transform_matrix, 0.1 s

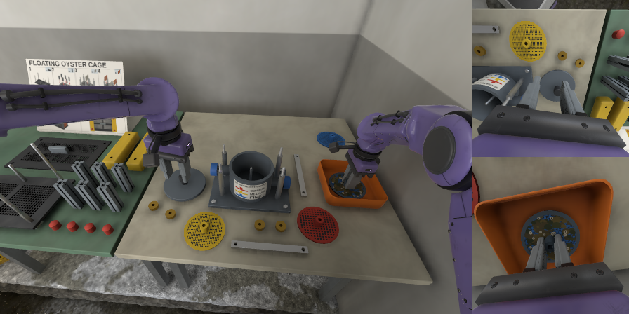R 596 -368 24, 0 0 -100, 100 -5 0, 20. L 506 158 153, 0 0 -100, 25 97 0, 40. Base. Camera 133 1 556, 74 1 -68, 1 -100 0
right matrix: 0.055 0.998 0.000 0.596 0.998 -0.055 0.002 -0.368 0.002 0.000 -1.000 0.024; gripper: 0.020
left matrix: -0.968 0.249 0.002 0.506 0.249 0.968 -0.002 0.158 -0.002 -0.002 -1.000 0.153; gripper: 0.040
base: 0.000 0.000 0.000

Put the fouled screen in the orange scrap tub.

right matrix: 0.056 0.998 -0.006 0.596 0.998 -0.056 0.001 -0.368 0.001 -0.006 -1.000 0.021; gripper: 0.041
left matrix: -0.968 0.249 0.002 0.506 0.249 0.968 -0.003 0.158 -0.002 -0.002 -1.000 0.152
